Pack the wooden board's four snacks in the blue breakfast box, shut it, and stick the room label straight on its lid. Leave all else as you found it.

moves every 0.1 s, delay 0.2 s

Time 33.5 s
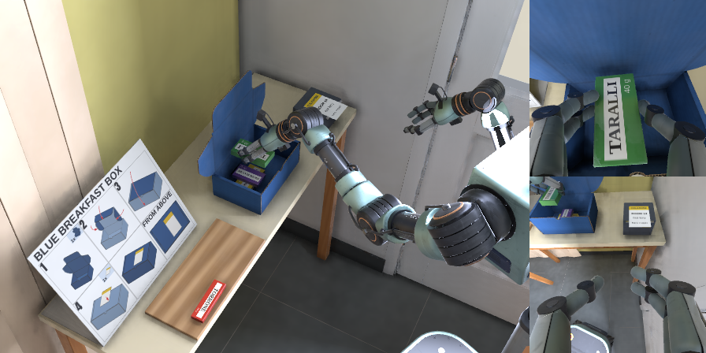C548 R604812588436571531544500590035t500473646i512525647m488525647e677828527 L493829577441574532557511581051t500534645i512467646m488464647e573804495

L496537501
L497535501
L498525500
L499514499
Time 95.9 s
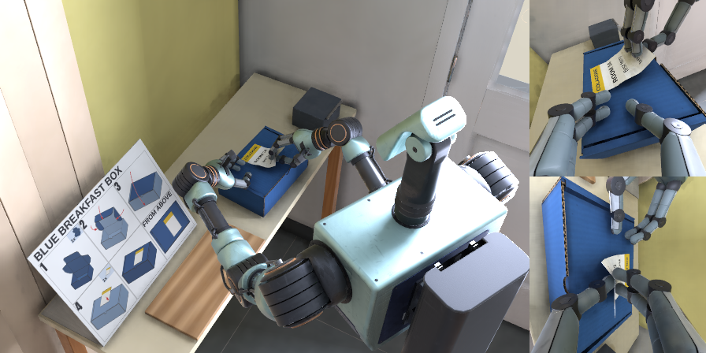C548 R510830572425563523444423530000t500489644i512501646m488502646e595823497 L487836563552554566565525428020t500519645i512482647m488482647e497810456

R502505498 L512490515
L508496511
hold
hold
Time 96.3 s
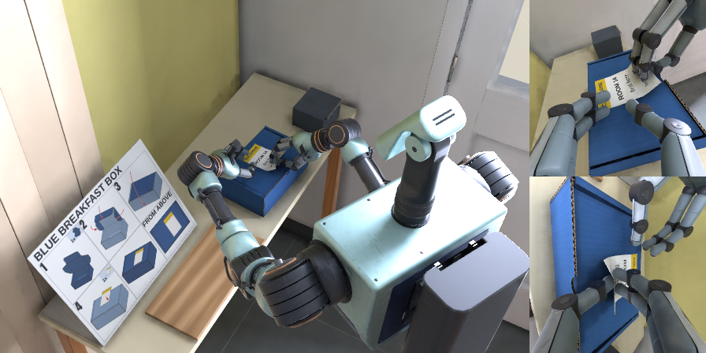C548 R511833572428565522442425531000t500489644i512501646m488502646e595823497 L491831568552554566566524429020t500519645i512482647m488482647e499807460

hold
hold
Rt500505498m500495499
Rt500506498i500493497
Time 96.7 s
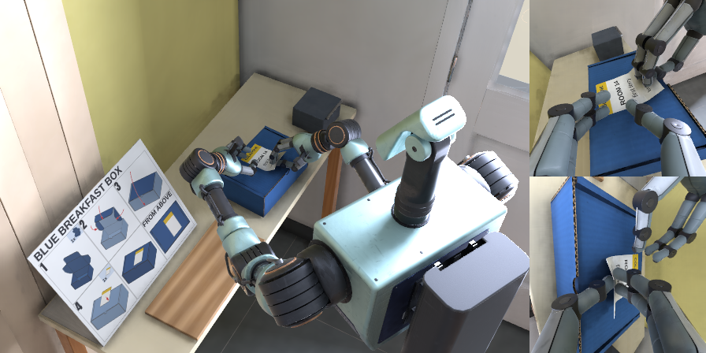C548 R511834572428565522442425531000t500489644i512501646m488502646e595823497 L491830569552554566566524429020t500519645i512482647m488482647e499806461

Rm500495498 L500500498
hold
Rt500507497m500495497 L500499499
hold
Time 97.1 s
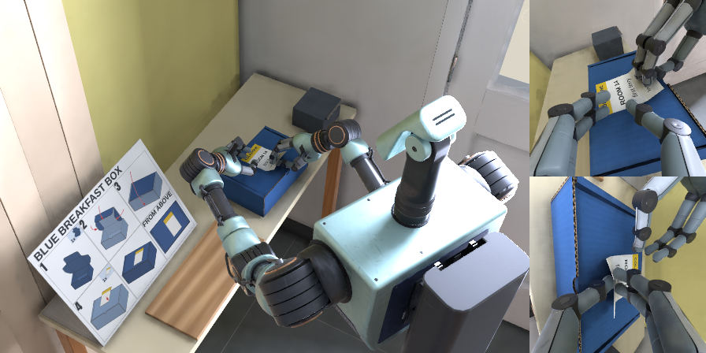C548 R511834572428565522442425531000t500489645i512501646m488502647e595823497 L491831569552554566566524429020t500519645i512482647m488482647e499806461

Rt500505498i500494497m500496498 L501500501
R499499500t500502499i500498499m500499499 L505506509
R499497500t500499500i500501500m500501500 L508513516
R498497500t500498500i500502500m500502500 L506515512
